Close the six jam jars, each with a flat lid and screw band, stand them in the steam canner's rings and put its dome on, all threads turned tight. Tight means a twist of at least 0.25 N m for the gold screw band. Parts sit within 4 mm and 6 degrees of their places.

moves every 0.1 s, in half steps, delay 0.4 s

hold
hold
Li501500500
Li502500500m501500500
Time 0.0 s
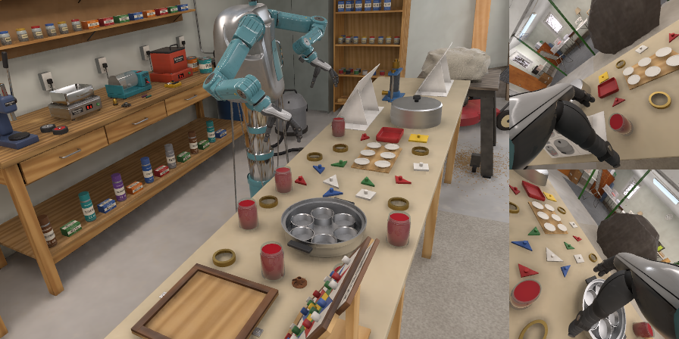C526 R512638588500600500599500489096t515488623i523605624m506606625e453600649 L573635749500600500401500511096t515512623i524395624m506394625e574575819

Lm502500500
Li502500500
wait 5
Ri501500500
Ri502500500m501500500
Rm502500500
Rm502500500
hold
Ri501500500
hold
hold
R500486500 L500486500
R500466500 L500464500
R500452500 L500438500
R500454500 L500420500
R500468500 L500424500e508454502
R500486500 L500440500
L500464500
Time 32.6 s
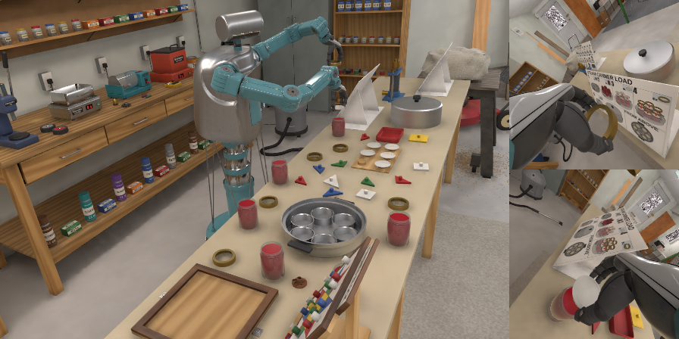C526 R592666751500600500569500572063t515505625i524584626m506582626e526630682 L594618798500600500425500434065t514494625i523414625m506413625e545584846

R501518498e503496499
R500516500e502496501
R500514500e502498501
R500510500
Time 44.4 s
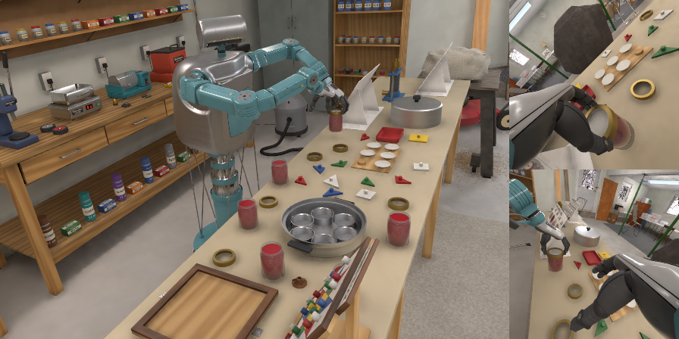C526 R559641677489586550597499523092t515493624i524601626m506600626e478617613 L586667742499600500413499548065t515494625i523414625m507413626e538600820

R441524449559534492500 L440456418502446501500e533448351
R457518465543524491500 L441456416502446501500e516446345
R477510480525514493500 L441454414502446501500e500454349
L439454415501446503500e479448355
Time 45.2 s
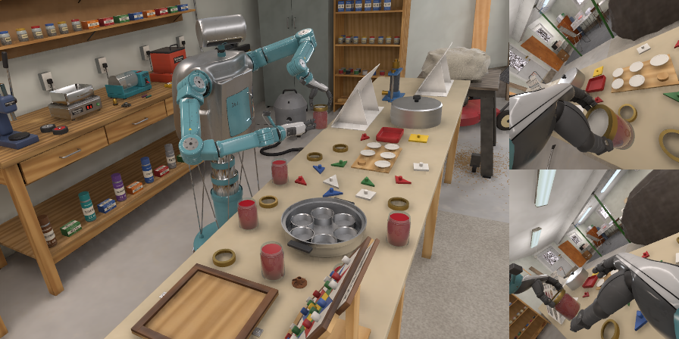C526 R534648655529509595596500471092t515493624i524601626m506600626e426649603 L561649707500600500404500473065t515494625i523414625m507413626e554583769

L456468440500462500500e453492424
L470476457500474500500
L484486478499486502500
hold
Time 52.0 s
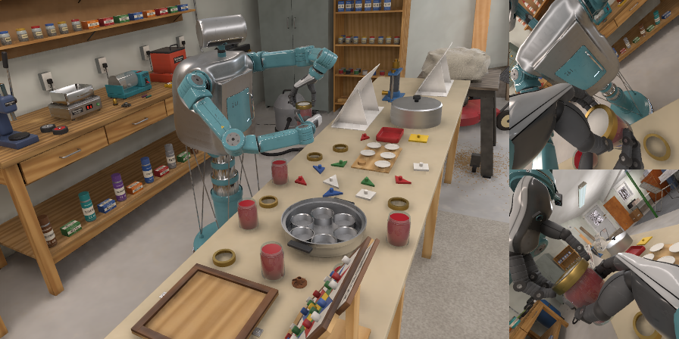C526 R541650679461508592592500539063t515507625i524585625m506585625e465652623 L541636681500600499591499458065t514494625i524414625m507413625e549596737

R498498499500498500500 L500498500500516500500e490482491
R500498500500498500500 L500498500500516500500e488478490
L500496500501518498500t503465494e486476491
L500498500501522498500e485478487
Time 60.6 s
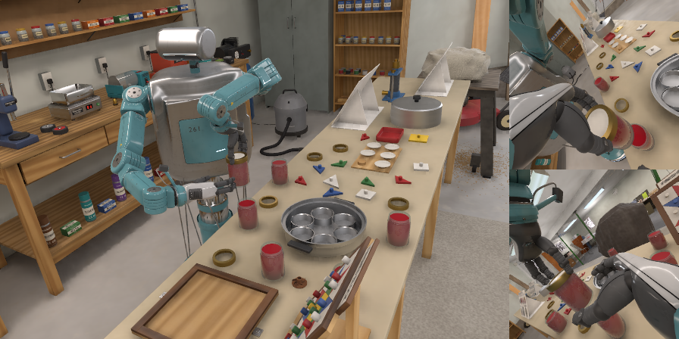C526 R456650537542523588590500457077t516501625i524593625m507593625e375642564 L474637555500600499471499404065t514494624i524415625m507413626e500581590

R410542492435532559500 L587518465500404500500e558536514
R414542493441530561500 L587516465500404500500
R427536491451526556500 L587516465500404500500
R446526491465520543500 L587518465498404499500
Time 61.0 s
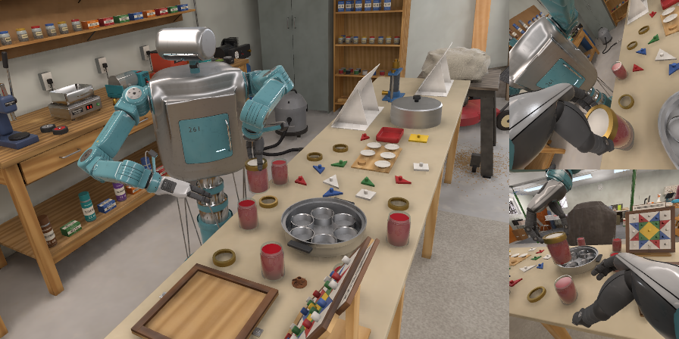C526 R436660533542573553578501438077t515501625i523593625m507593625e345639569 L490641548500600499533499406065t516494624i524415625m506413626e511589591

R468516494479514527500 L587518465498404499500
L587516465498404499500e572518544
L587516465498402499500e571518548
R500500500 L587516465497402501500e564508548
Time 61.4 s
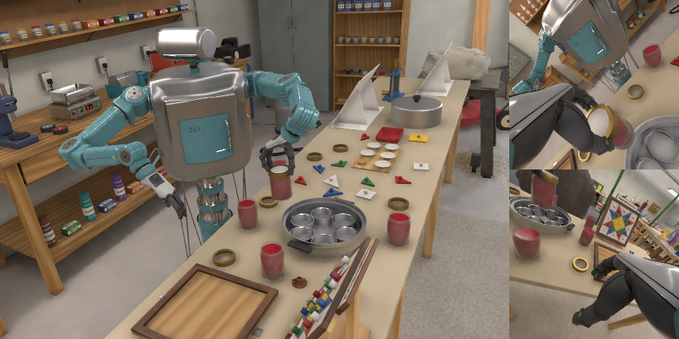C526 R418670530512599510563500422077t515501625i523593625m507593625e331631574 L509645541501600500586500450065t516494624i524415625m506413626e523596594

R500500500499500502500 L587516465497404501500e554500549
L585516464498404499500e545496544
L582516465498406499500e537492537
L578514466498412499500e522490528
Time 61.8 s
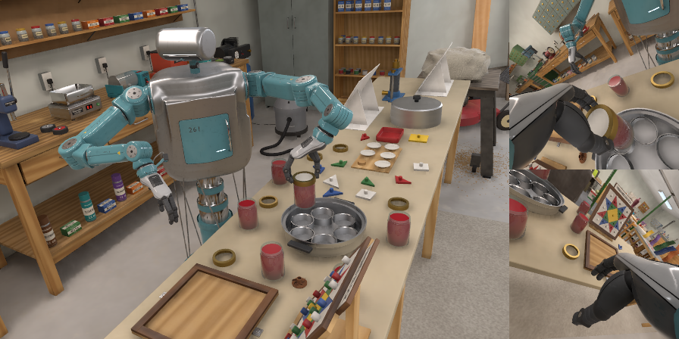C526 R413672528501600500557499418077t515501625i523593625m507593625e331632575 L527650533501600501598499518065t516494624i524415625m506413626e537600602

L564510470496426499500e512490514
L547506477496444499500
L528502486498466499500
L511498493499486497500t501463494
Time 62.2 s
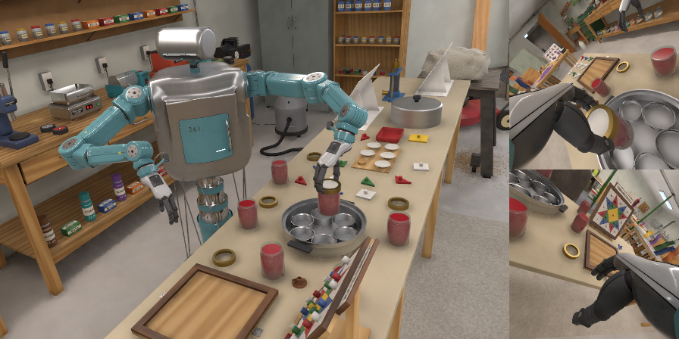C526 R413672528500600500557500418077t515501625i523593625m507593625e331632574 L545654526500600501564499577065t516494624i524415625m506413626e546600611

hold
hold
L499496502500500500500
hold
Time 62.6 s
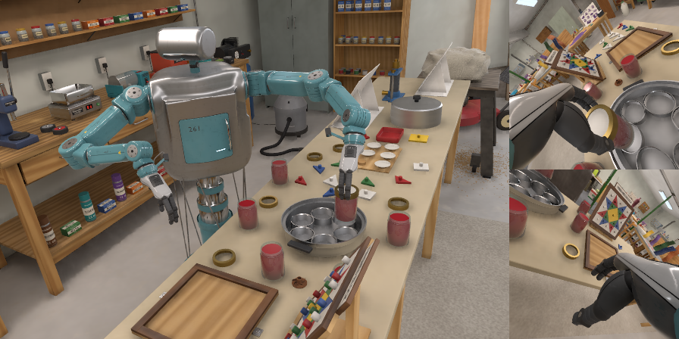C526 R413672528500600500557500418077t515501625i523593625m507593625e331631575 L556657522499600500526500597065t516494624i524415625m506413626e548599612

hold
hold
hold
hold
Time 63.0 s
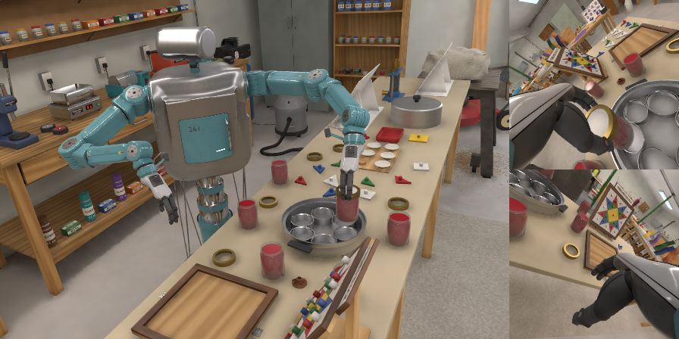C526 R413672528500600500557500418077t515501625i523593625m507593625e331631575 L557657521500600500524500597065t515494624i524415625m506413626e548598612

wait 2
L496514501
L492532499
L494544500
L496544499
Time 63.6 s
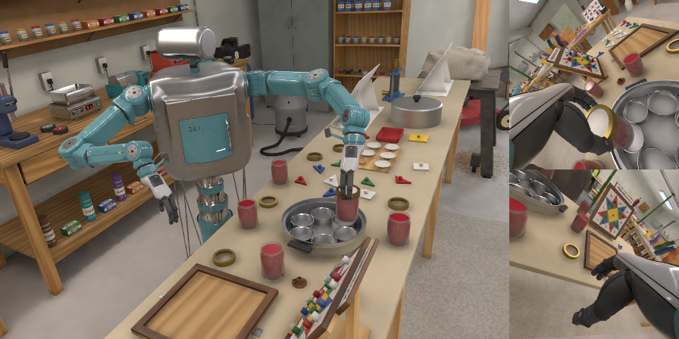C526 R413672528500600500557500418077t515501625i523593625m507593625e331631575 L556657521500600500524500597065t515494624i524415625m506413626e548598613

L498540499
L498534499
L500520500
hold
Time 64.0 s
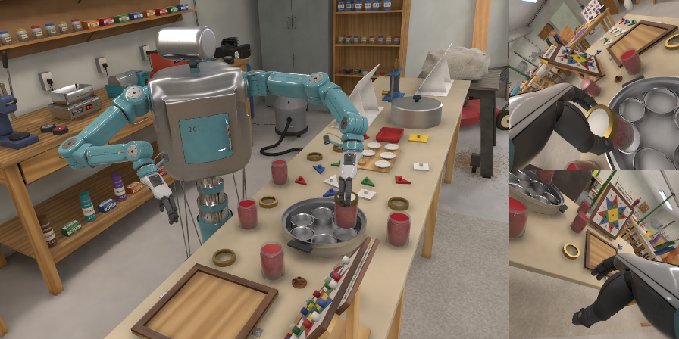C526 R413672528500600500557500418077t515501625i523593625m507593625e331631575 L555665521500600500524500597065t515494624i524415625m506413626e548603612

hold
hold
L500498500
L500502500
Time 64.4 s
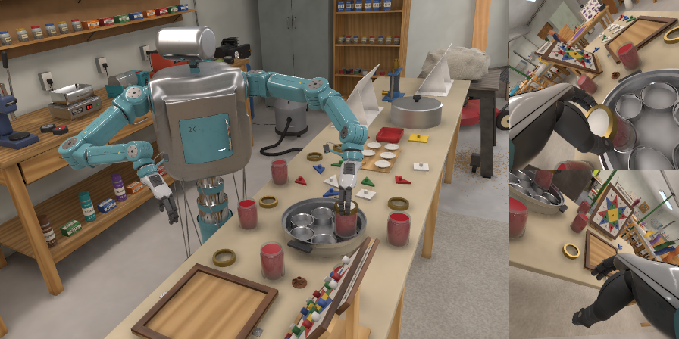C526 R413672528500600500557500418077t515501625i523593625m507593625e331631575 L555670521500600500524500597065t515494624i524415625m506413626e547606611

L499506502
L500508500
L500508500
L498508499
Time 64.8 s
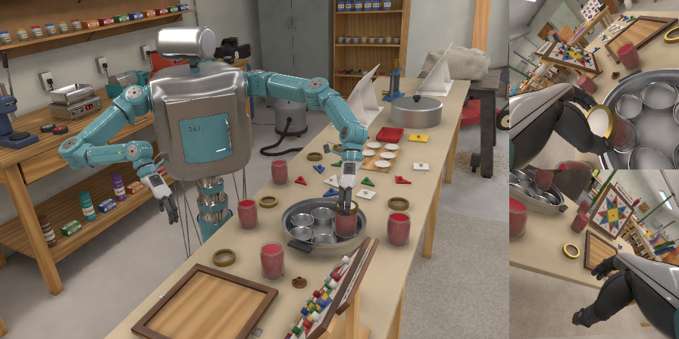C526 R413672528500600500557500418077t515501625i523593625m507593625e331631575 L555671521500600500525500597065t515494624i524415625m506413626e547606611

L499508502
L500508500
L500508500
L500508500
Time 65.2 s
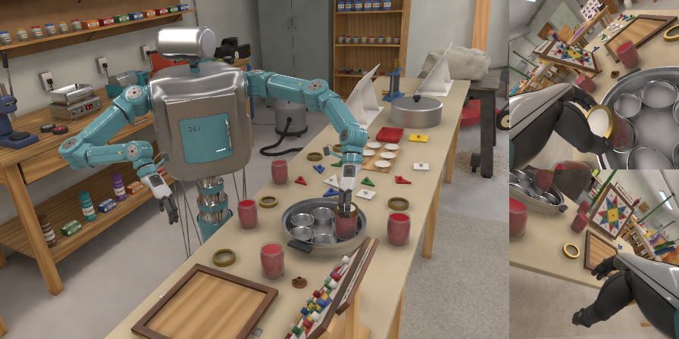C526 R413672528500600500557500418077t515501625i523593625m507593625e331631575 L555673521500600500525500597065t515494624i524415625m506413626e547607611

L500506500
L500506500
L500506500
L500506500
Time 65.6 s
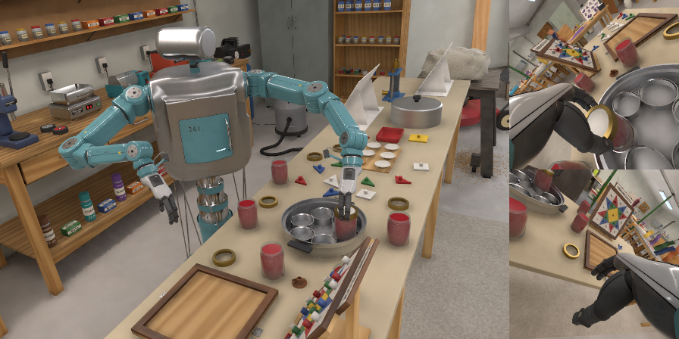C526 R413672528500600500557500418077t515501625i523593625m507593625e331631575 L555675521500600500525500597065t515494624i524415625m506413626e546609610

L498504499
L498504499
hold
hold
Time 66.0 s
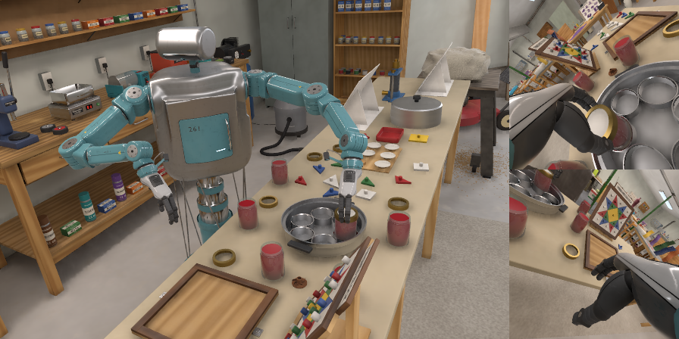C526 R413672528500600500557500418077t515501625i523593625m507593625e331631575 L555677521500600500525500597065t515494624i524415625m506413626e546610610

hold
L499500502t501481499i499509500m500508499
R501500503500498500500t500496500i500504500m500504500 L499496502t499500500i500501500m500501500
R519498514500490500500t500495500i500505500m500505500 L499476502t500501500i500499500m500499500e506476502
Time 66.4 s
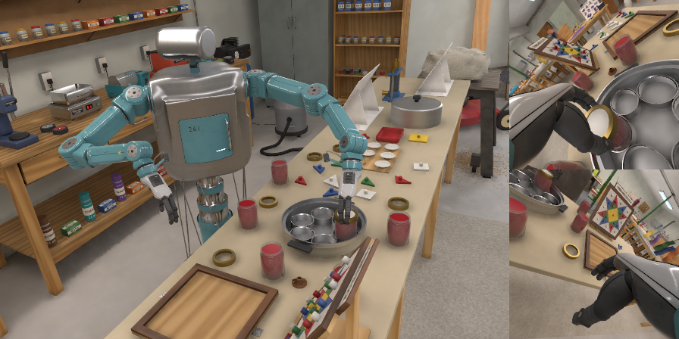C526 R413672528500600500557500418077t515501625i523593625m507593625e331631575 L555678521500600500525500597065t515494624i524415625m506413626e545611610

R539498529500478500500 L499456504t500501500i500499500m500499500
R562496543500468500500 L493448523t500501500i500498500m500498500
R579496555500460500500 L482464551t500505500i500494500m500494500
R587496562500456500500e551506472 L471484577t501506500i500492500m500492500
R589494562502454501500 L463502595m500495500e554470589
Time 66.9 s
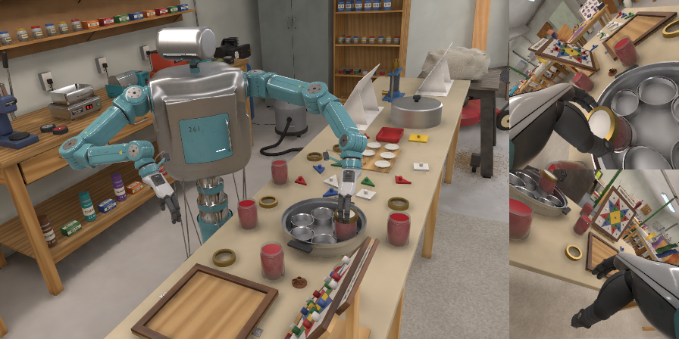C526 R416672530500600500561500421085t515496625i524597625m507597625e331632574 L555675521500600500525500597068t514496624i524414625m506413626e546609610

R589494562502454501500 L456510604502500501500t501502500e551494598
R591496563501452498500 L454510603e542506598
R591496563501452498500 L456510599t500499500e533514593
R591494565501454498500 L460508592e525516586
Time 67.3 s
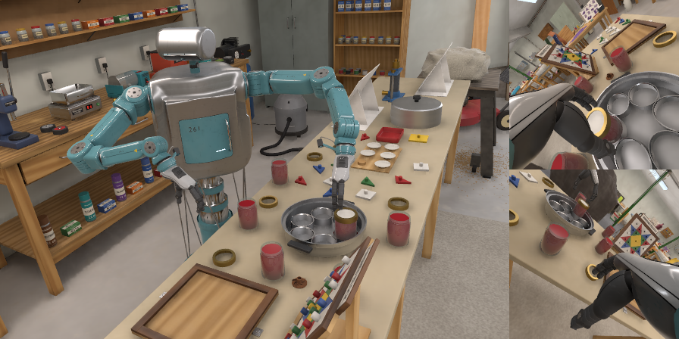C526 R432671542500600500581500442087t515495625i524598625m507598625e340634570 L551669533501600500524500597079t515501624i524407625m506406626e554599621

R591494565500454500500 L471506572
R591494563500454500500 L480504550
R591496563501454498500 L490504526
R591496563501454498500
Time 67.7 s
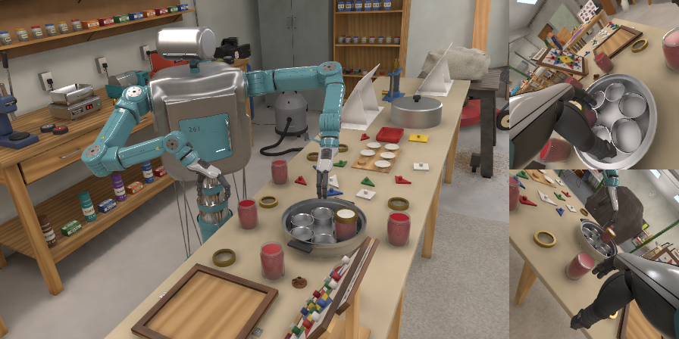C526 R451670555500600500596500473087t515495625i524598625m507598625e354635564 L542671554501600499524500597081t515502624i524406625m506405626e563599641

R589496562500454500500
R589494562500454500500 L500500500
R586494561501456498500
R578494557501460498500
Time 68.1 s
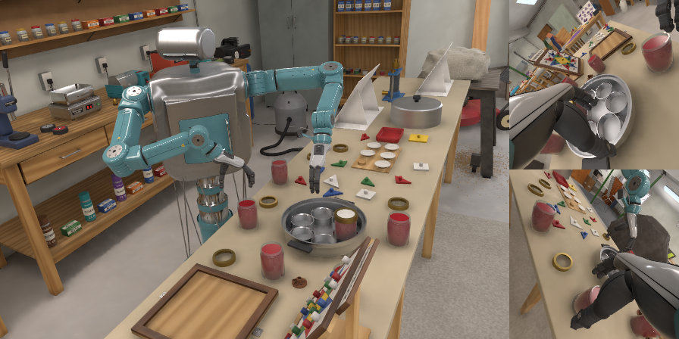C526 R470669568500600500600500506087t515495625i524598625m507598625e373635561 L538672563501600500524500597081t515501624i524406625m506405626e566601651

R562496543501468498500e572476517
R543498530501478498500e549470510
R523498514500488500500e524480503
Re508492501
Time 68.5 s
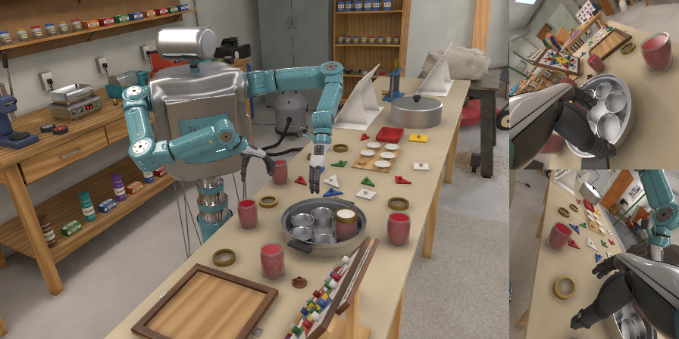C526 R488668581500600500592500538087t515495625i524598625m507598625e395633563 L538672563501600500524500597081t515501624i524406625m506405626e566601651

R500502500
hold
hold
B498503504
